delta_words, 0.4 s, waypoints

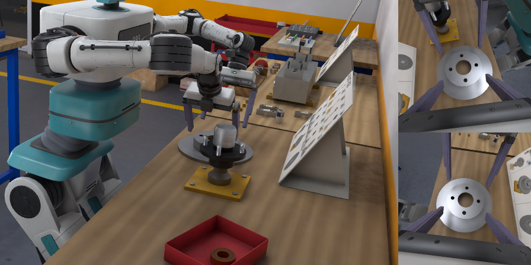R 97 540 1491, 15 88 44, 95 0 -32, 128. L 135 540 1606, -15 88 -44, -95 0 32, 128. Base. Camera 625, 4 35 94, 99 -10 0

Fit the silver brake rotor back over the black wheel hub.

R right 4 down 54 away 11 tipaway 0 L left 4 down 54 near 10 tipaway 0 B500500500
